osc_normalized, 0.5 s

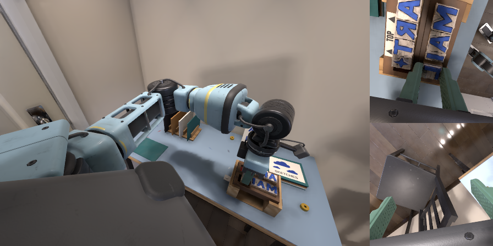R 388 -190 324, 0 0 -100, 0 100 0, 110. L 462 172 92, 1 0 -100, -88 -47 -1, 26. Base. Head 57 35. Camera 173 74 454, 44 69 -57, 84 -54 0

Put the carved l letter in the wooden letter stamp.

[0.000, 0.000, 0.000, 0.000, 0.000, 0.000, -1.00, 0.005, -0.008, -0.039, 0.000, 0.000, 0.000, 0.61, 0.000, 0.000, 0.000, 0.000, 0.000]
